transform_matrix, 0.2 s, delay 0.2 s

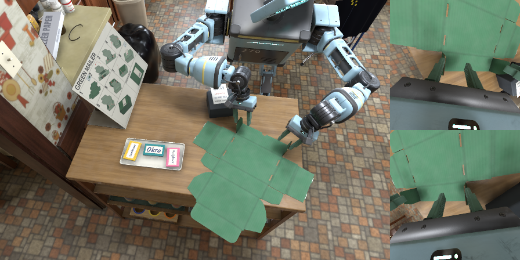R 536 -68 950, 33 18 -93, -31 -91 -29, 48. L 615 116 951, 11 -36 -93, -45 -85 28, 48. Base. Camera 1161 -164 1879, -51 -9 -86, -16 99 -2
right matrix: 0.893 -0.308 0.329 0.536 -0.380 -0.907 0.182 -0.068 0.242 -0.287 -0.927 0.950; gripper: 0.048
left matrix: 0.888 -0.447 0.107 0.615 -0.385 -0.850 -0.360 0.116 0.252 0.279 -0.927 0.951; gripper: 0.048
base: 0.000 0.000 0.000

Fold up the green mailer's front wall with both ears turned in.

right matrix: 0.888 -0.270 0.372 0.553 -0.388 -0.874 0.292 -0.027 0.246 -0.404 -0.881 0.912
left matrix: 0.890 -0.455 0.043 0.599 -0.384 -0.796 -0.467 0.078 0.246 0.399 -0.883 0.912
